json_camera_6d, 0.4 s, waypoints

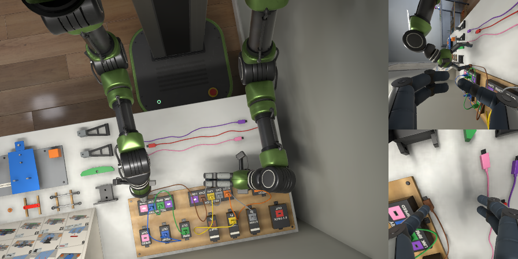R -166 167 1365, -1 1 100, -3 -100 1, 90, tips 0 -54 145, 12 53 146, -12 53 146. L 31 153 1238, -97 3 25, 25 12 96, 13, tips 0 16 129, 12 -15 130, -12 -14 130. Base. Camera 1401, 0 -8 -100
{"right": {"position": [-0.166, 0.167, 1.365], "rotation": [-0.999, 0.032, -0.008, -0.032, -0.999, 0.013], "gripper": 0.090, "thumb": [0.000, -0.054, 0.145], "index": [0.012, 0.053, 0.146], "middle": [-0.012, 0.053, 0.146]}, "left": {"position": [0.031, 0.153, 1.238], "rotation": [0.000, -0.993, 0.122, 0.253, 0.118, 0.960], "gripper": 0.013, "thumb": [0.000, 0.016, 0.129], "index": [0.012, -0.015, 0.130], "middle": [-0.012, -0.014, 0.130]}, "base": [0.000, 0.000, 0.000]}

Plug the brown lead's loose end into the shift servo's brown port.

{"right": {"position": [-0.171, 0.151, 1.369], "rotation": [-0.999, 0.031, -0.009, -0.031, -1.000, -0.003], "gripper": 0.090, "thumb": [0.000, -0.054, 0.146], "index": [0.012, 0.053, 0.146], "middle": [-0.012, 0.053, 0.146]}, "left": {"position": [0.031, 0.153, 1.238], "rotation": [0.000, -0.993, 0.121, 0.254, 0.117, 0.960], "gripper": 0.014, "thumb": [0.000, 0.016, 0.130], "index": [0.012, -0.015, 0.130], "middle": [-0.012, -0.015, 0.131]}, "base": [0.000, 0.000, 0.000]}
